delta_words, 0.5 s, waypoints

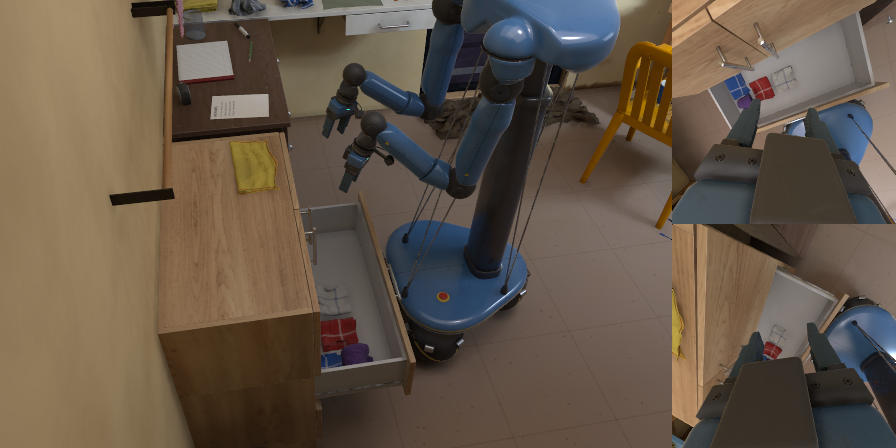R 2 1286 1739, -29 96 -5, 69 25 68, 64. L 50 1285 1474, -30 95 -5, 39 17 90, 64. Base. Camera 2124, 1 71 71, 100 -1 0

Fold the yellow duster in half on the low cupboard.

R left 115 up 33 near 25 tipnear 5 cw 19 tipright 4 L left 124 up 32 away 23 tipnear 7 cw 31 tipright 6 B500500500
